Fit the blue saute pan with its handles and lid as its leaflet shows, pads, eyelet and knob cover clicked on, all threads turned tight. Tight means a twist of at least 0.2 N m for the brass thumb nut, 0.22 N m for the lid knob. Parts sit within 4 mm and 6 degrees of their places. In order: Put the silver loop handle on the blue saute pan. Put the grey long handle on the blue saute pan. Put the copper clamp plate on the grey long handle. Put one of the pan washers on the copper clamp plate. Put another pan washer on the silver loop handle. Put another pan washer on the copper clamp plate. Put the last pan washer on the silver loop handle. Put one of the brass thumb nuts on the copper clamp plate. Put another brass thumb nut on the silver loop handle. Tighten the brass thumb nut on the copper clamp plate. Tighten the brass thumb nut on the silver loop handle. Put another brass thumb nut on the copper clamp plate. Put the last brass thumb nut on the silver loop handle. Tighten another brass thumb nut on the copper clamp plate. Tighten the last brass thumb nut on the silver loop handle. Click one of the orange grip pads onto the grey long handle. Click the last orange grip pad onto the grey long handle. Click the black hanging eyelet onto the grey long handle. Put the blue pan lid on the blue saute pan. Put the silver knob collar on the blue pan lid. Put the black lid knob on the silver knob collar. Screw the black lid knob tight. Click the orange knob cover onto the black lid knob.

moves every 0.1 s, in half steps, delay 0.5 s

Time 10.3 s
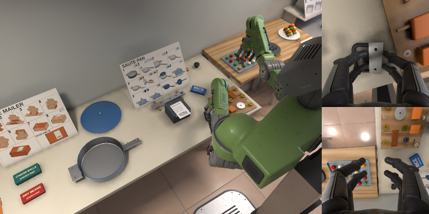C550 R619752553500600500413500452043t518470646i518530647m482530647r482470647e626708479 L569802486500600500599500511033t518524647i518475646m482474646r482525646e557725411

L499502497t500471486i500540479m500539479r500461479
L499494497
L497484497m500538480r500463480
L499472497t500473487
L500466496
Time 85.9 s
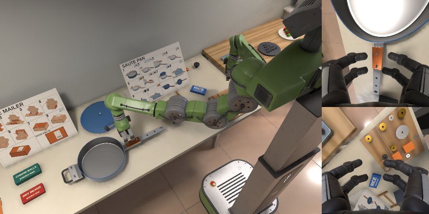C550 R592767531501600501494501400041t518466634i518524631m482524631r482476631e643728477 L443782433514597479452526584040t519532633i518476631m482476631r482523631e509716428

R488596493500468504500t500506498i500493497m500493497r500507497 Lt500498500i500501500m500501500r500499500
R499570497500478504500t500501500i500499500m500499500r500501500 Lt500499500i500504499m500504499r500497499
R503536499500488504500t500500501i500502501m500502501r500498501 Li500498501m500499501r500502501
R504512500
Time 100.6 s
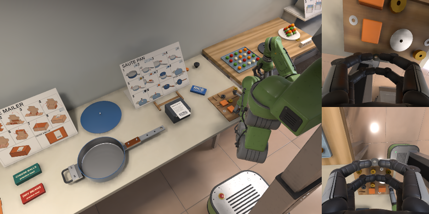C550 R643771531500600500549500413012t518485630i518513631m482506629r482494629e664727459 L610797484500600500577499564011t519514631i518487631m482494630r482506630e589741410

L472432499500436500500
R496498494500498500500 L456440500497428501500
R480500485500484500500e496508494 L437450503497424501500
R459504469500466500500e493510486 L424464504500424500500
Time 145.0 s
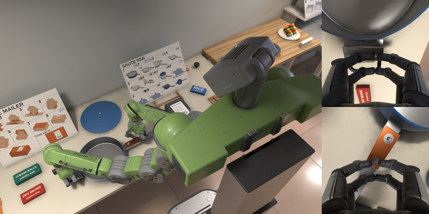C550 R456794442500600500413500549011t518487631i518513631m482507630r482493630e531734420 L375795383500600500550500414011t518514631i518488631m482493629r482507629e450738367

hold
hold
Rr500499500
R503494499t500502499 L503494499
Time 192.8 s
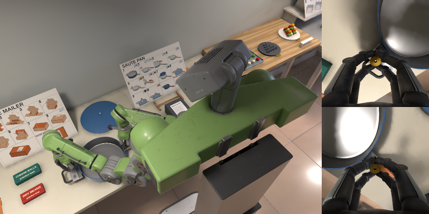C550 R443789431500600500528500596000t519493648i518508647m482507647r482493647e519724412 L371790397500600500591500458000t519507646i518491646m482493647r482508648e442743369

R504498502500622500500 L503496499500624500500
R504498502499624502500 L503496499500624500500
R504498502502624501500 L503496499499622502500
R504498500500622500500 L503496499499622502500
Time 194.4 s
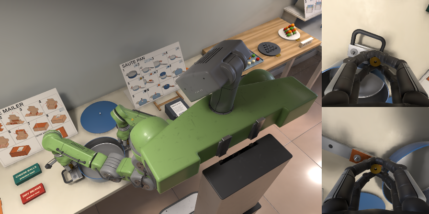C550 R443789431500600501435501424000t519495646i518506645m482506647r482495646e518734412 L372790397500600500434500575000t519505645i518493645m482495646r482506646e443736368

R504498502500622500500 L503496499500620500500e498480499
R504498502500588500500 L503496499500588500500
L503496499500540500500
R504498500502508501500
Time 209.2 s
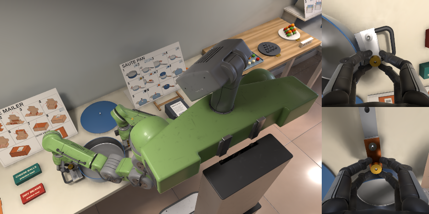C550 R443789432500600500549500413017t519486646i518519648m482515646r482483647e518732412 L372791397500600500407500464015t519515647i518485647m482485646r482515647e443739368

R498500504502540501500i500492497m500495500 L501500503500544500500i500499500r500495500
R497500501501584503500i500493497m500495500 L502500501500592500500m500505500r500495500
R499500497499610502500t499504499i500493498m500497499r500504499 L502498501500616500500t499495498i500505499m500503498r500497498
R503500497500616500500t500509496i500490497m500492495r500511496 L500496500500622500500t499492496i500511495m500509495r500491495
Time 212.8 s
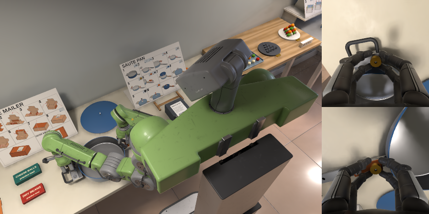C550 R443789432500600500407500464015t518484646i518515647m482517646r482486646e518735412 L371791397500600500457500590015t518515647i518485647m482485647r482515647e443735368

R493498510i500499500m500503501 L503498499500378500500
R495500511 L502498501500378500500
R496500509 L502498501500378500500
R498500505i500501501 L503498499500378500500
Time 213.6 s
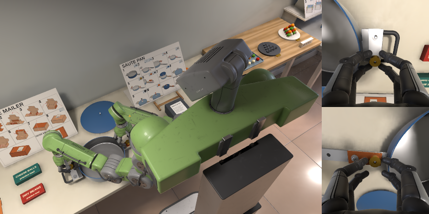C550 R440789436500600500420500440031t518476646i518523646m482523646r482476646e514731415 L372790397500600500421500438015t519515647i518485647m482485647r482515647e443739368

Ri500504501 L503498499500378500500
L503498499499376502500
L503498499499386502500t500502500i500497500m500497500r500502500
Ri500505501 L503496497502428501500t500508500i500492500m500492500r500508500
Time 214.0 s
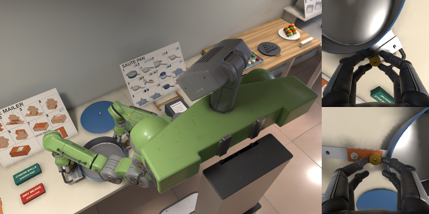C550 R439789437500600500420500440030t518476646i518522646m482524647r482476646e514730415 L372791397500600500499500400015t519515647i518485647m482485647r482515647e442741368

L502494495502472501500t500508500i500492500m500491500r500509500
L502496490
Ri500506501 L500496489i500497500m500497500
L499498487
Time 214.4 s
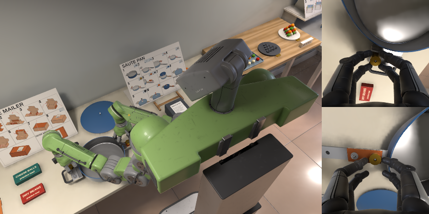C550 R439789437500600500420500440030t518476646i518522646m482524646r482476646e514730415 L371791397500600499577500436015t519515647i518485647m482485647r482515647e442742369

Rm500501501 L497498486
Ri500507501 L497498486
L497498488
Rm500500501
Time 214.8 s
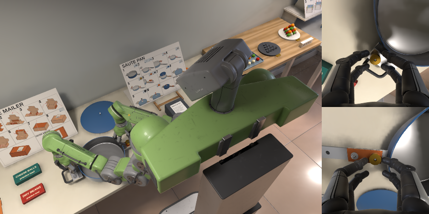C550 R439789437500600500420500440030t518476646i518522646m482525646r482476646e514730415 L371790396500600500594500465030t519523647i518478647m482477647r482523647e442743368

Rm500499500
Rm500500499
Ri500507501m500500499
Rt500502500i500502501m500496499r500502500 Lt500497500i500503500m500503500r500497500
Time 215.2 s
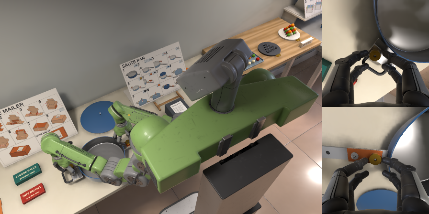C550 R439789437500600500420500440030t518476646i518523646m482525647r482476646e514730415 L371790394500600500593500464032t519524647i518476647m482476647r482524647e442743367

R504500495t500505500i500497501m500495500r500504500 Lt500494500i500505500m500505500r500495500
R506500492r500504500 Li500505500m500505500r500495500
Rt500505500i500496500m500496500r500504500 Lt500494500i500505500m500505500r500494500
Rt500499500i500495500m500495500r500504500 Lt500499500i500500499m500505500r500494500
Ri500494500m500495500r500504500 L503498499i500500499m500505500r500494500
Ri500499500m500495500r500504500 Lt500500499m500505500r500494500
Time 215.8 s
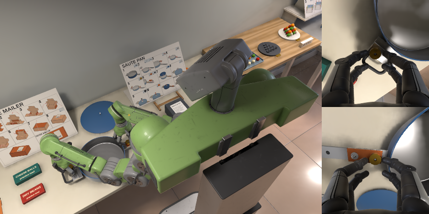C550 R439789437500600500420500440030t518477646i518523646m482524646r482476646e514730415 L370790393500600500593500464031t519523647i518477647m482477647r482524647e441743367

Rt500501500m500495500r500504500 Lm500505500r500494500
Rt500501500m500495500r500504500 L503498499m500505500r500494500
Rm500495500r500504500 Lm500505500r500494500
R504500500500504500500m500495500r500504500 L503498499500502500500m500505500r500494500
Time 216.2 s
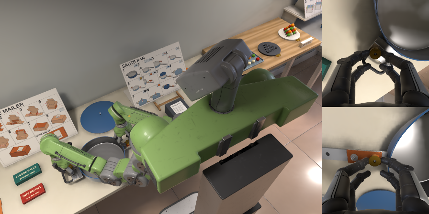C550 R440789436500600500420500440023t518480647i518519647m482518646r482481646e514731414 L370790393500600500593500464024t519519647i518479647m482483647r482517647e442743367

R506500501500516500500m500495500r500504500 L500498500500516500500m500505500
R508498501500530500500m500495500r500504500 L497498501500530500500t500494498i500507498m500508497r500492496
R509498504502538501500r500505500 L497498503500538500500t500482493i500525490m500524486r500476485
R509498504502540501500r500505500 L497496503500540500500t500471485i500539478m500537472r500462471
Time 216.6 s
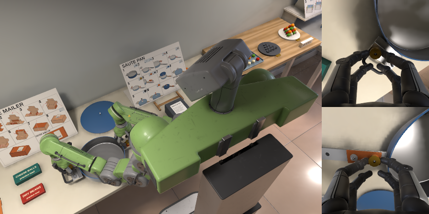C550 R439789436500600500420500440024t518479647i518519647m482512647r482485646e514731414 L370790393500600500593500464025t519520647i518479646m482488647r482510647e441743367

R508498501500540500500r500505500 L498496504500540500500t500468482i500542473m500540467r500460466
R509498500500540500500t500507498i500489496m500490495r500509496 L498496504499540502500i500542473m500540468r500459467
R509498500500540500500t500520492i500471487m500473484r500525485 L498496504501540503500
R511498500499540502500t500531484i500458474m500460469r500538471 L499496506502540501500r500460468
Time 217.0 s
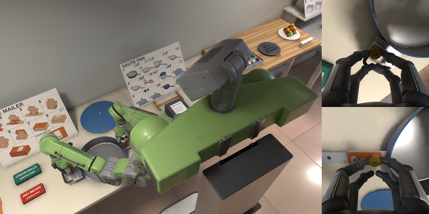C550 R440789436500600500414500449024t518479647i518519647m482506647r482490646e515731415 L369790393500600500589500454024t519519646i518480646m482493647r482506647e441742367

R510498502500540500500 L499496506500540500500
R509498504500538500500t501532482i500454469m500459466r500540468 L500496504500538500500
R508498506502526501500 L501496503500526500500
R506498507
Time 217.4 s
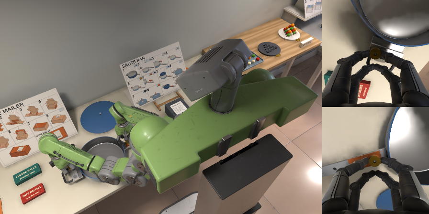C550 R441789437500600501403500476023t518479647i518519647m482506647r482493647e516733415 L368791394500600499572499431018t519516646i518482645m482495645r482504645e440741368

Rt501531483
hold
hold
hold
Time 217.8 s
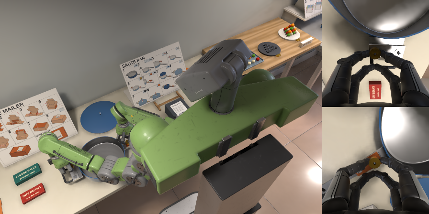C550 R442789436500600499400500503021t517482646i518519647m482504646r482494646e517734414 L367791395500600500550500413018t519516645i518482645m482495645r482504645e439740368

L504494502
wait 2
R508498508502520496500 L503494503500516500500
R509498508502536496500 L501494507500532500500
R510498507503544499500 L501494507500540500500
R512498507503544499500 L501494507500542500500t498470483i501542473
R512498507503542499500t500522487i500462474m500458466r500541468 L499492506499542502500i501542474
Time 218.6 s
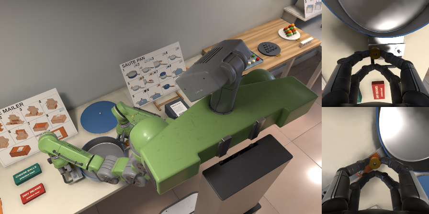C550 R443790436499600499400499507021t517482646i518519647m482504646r482494646e518735414 L367791395500600500546500411018t520516645i518482645m482495645r482504645e439740368

R514498504501538498500t500516491i500466477m500457466 L498494504499540502500i502543473
R514498504501526498500m500459466 L498494499499526502500i502543473
Ri500466476m500458465r500539469 Li502543473
Rt500515491i500466476r500540469 Li502543473
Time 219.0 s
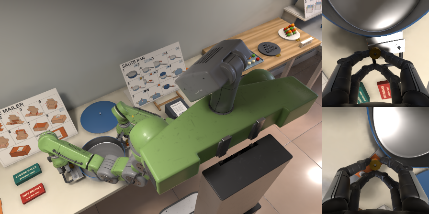C550 R443790435499600499403500526003t518491643i518510644m482504646r482494646e518735414 L367791396500600500529500404018t520516645i518482645m482495645r482504645e439740369

Lt501474485i502539475
Rt500516490i500467475 Lt501484491i500522487m500538472r500462471
Rt500486507i500512504m500511500r500488502 Lt501486493i500519489m500535476r500465475
Rt500480507i500517503m500517500r500482502 Lt501497499i500506498m500518489r500483489
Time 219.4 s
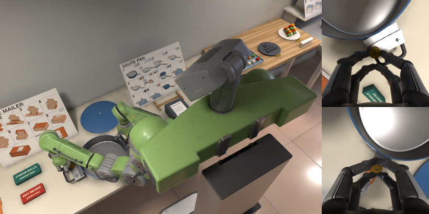C550 R444789436500600500413500549000t518498640i518505643m482504647r482497644e518736414 L367791398500600500505500400019t519516645i518482646m482495645r482504645e439739369

Rt500479506i500520503m500518500r500480502 Lt501512503i500487505m500493499r500508499
Ri500519502m500516500 Lt501517504i500479506m500482501r500520501
Ri500510501m500509500r500492500 Lt501516504
Ri500502500m500503500r500495500 Lt501512503
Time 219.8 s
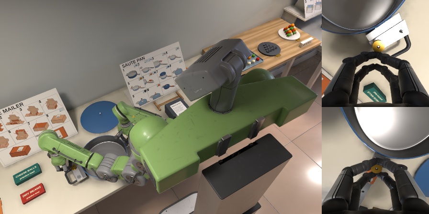C550 R444789436500600500414500550000t519498640i518505643m482505647r482496645e519736414 L367790397499600499504499400000t517505641i518498639m482495645r482504645e439739369

Rr500496500 Lt501504501
Ri500498500m500499500
R503492499 L503492499t500499499
R503480499 L503480499
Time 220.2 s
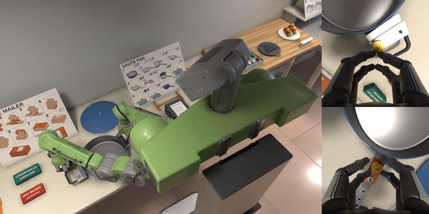C550 R445789436500600500414500550029t519477647i518523647m482522646r482479647e519736414 L367790397499600499503499400011t518515645i518488644m482489644r482510644e439739369

R503472499r500501500 L503470499
R503470499 L504468500
R503476499r500502500 L504474500
R503486499
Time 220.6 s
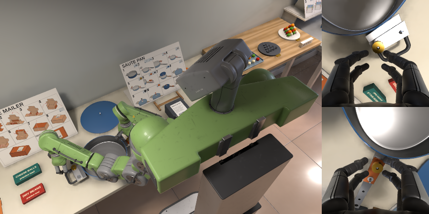C550 R445790436500600500413500550033t519476647i518525647m482525646r482475646e519736414 L367790397500600499504499400033t519525647i518477646m482477646r482524646e439739369

hold
R503498499
hold
hold
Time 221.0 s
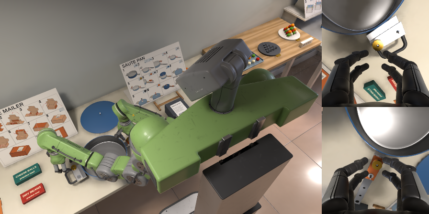C550 R445785436500600500413500550032t519476647i518524647m482524646r482475646e518735414 L367785397499600499504500400032t519524646i518476646m482477646r482524646e438738370

hold
L503498497
hold
hold
hold
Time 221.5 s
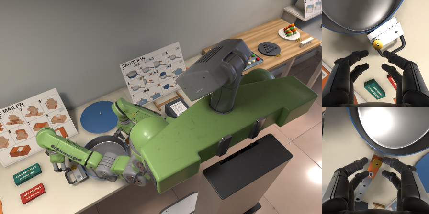C550 R445784436500600500413500550032t519476647i518524647m482524646r482476646e518734414 L367784397500600499504499400032t519524646i518476646m482477646r482524646e438737370

R501498503500482500500 L508498497502480501500
R500498509500462500500 L516498494502460501500
R499496513500448500500 L520498494500454500500
R498496514500440500500 L518498495500458500500
R496498514500436500500 L512508497500474500500
R496498514500436500500 L505520498
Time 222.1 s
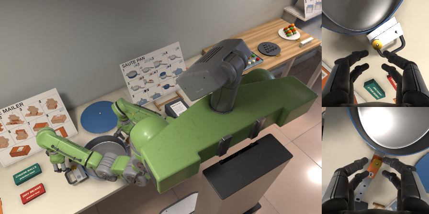C550 R445784436500600500413500550032t519476647i518524647m482524646r482476646e518734414 L367784397500600499504499400032t519524646i518476646m482477646r482524646e438737370

R497496512499446502500 L504526500
R499498508500458500500 L503522499
R501510503500476500500 L503512499
R502520501 Lt500498500
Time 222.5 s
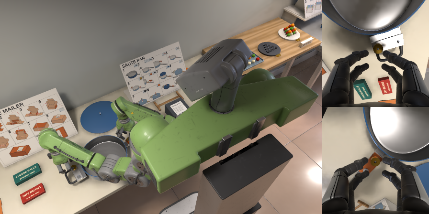C550 R444783439501600500402500518032t519476647i518524647m482524646r482476646e517733415 L370784396499600500533500405032t519524646i518476646m482477646r482524646e441740369

R504526500
R504522500
R503514499 Lt500498500
Lt500497500
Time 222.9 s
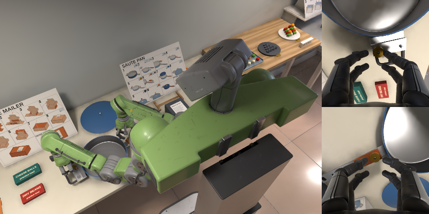C550 R443783441500600500402500478032t519476647i518524647m482524646r482476646e516731417 L370789396500600499537500407033t519525646i518476646m482477646r482524646e442741368

hold
hold
Rt500503500i500497500m500498500r500502500 L506500496i500502500m500502500r500498500
Rt500506500i500495500m500496500r500505500 L510500493t500499499i500504500m500504500r500496500
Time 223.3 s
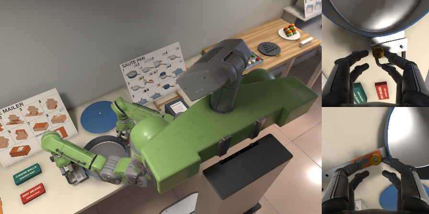C550 R443788441501600500403501475032t519476647i518524647m482524646r482476646e516732417 L370790396499600500536500407033t519525647i518476646m482477646r482524646e442741368

Ri500495500m500496500 Lr500496500
Rt500506500i500495500m500496500r500505500 Li500504500m500504500r500496500
R503498499t500500499i500499499m500496500r500505500 L503498497i500504500m500504500r500496500
Rt500500499i500500499m500496500r500505500 Lt500501500i500504500m500504500r500496500
R503500499m500496500r500505500 Li500504500m500504500r500496500
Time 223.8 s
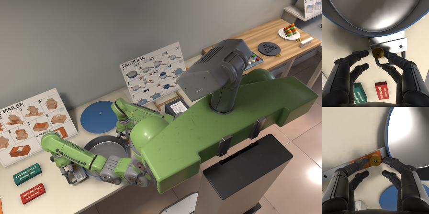C550 R443789441500600500403500475031t519477647i518524647m482524646r482476646e516732417 L371790396499600500536500407032t519524647i518477646m482477646r482524646e442742368

Rm500496500r500505500 Li500499500m500504500r500496500
Rm500496500r500505500 Li500499500m500504500r500496500
R503498499502502501500m500496500r500505500 L503498499500502500500t500501500m500504500r500496500
R504498500502516501500m500496500r500505500 L502498501500516500500m500504500r500496500
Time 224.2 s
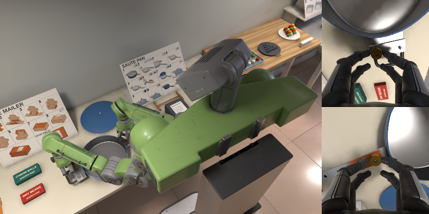C550 R443789442500600500403500475024t519481647i518521647m482519646r482482646e516732417 L371790395499600500536500407027t519524646i518481646m482482646r482519646e443742368

R509498500500530500500m500495500r500505500 L500498504500532500500m500504500r500496500
R509498500500538500500i500501500r500505500 L501498507500538500500m500504500r500496500
R509498500500540500500m500495500 L502498505500540500500m500504500r500495500
R509498500500540500500m500495500 L504498506500540500500m500504500r500495500
